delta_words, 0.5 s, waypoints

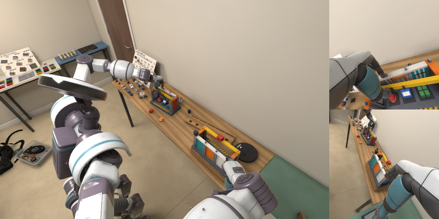R 183 722 295, 0 100 0, 13 0 99, 119, tips 21 -14 152, 30 130 154, 6 130 154. L -133 887 1211, 7 100 4, -52 7 -85, 19, tips 21 -30 153, 23 -86 155, 9 -54 93. Camera 1065, -7 68 73, 99 11 0

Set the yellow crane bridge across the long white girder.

R right 0t500500500i500500500m500500500 L right 1 down 2 near 16 cw 10 tipleft 3 open 1t500500500i500500500m500500500
